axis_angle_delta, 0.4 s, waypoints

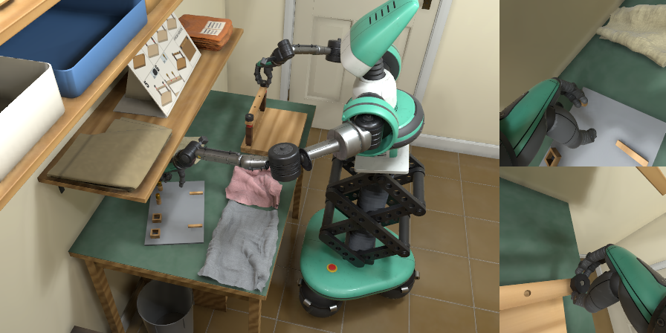R 504 -248 173, 2 1 -100, 82 -57 1, 29, tips 14 23 124, 25 65 126, 6 68 125, -10 43 56, -22 42 51. L 707 321 67, 0 0 -100, -96 26 0, 47, tips 15 -16 125, 23 -77 125, 6 -78 125, -10 -40 66, -21 -39 60. Base. Camera 133 1469 1286, 18 -72 -67, -97 -25 0

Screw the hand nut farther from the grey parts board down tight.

right position: -0.1 0.0 0.0; gripper: 3.7; thumb: 0.0 -0.5 0.0; index: 0.0 0.7 0.0; middle: 0.0 0.6 0.0; ring: 0.0 0.0 0.0; little: 0.0 0.0 0.0
left position: 0.0 0.0 0.0; gripper: 4.8; thumb: 0.0 0.0 0.0; middle: 0.0 0.0 0.0; ring: 0.0 0.0 0.0; little: 0.0 0.0 0.0
base: 0.0 0.0 0.0
